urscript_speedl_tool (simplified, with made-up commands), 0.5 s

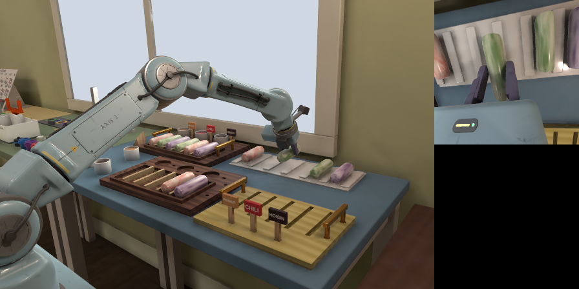R 215 339 1021, 35 82 45, 80 -2 -59, 32. Base. Camera 415, -1 29 96, 100 5 0

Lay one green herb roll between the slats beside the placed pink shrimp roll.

speedl(in_tool([-0.118, -0.135, -0.130, 0.01, -0.01, 0.02]), a=5)
rq_move(143)
set_base([0.000, 0.000, 0.000])
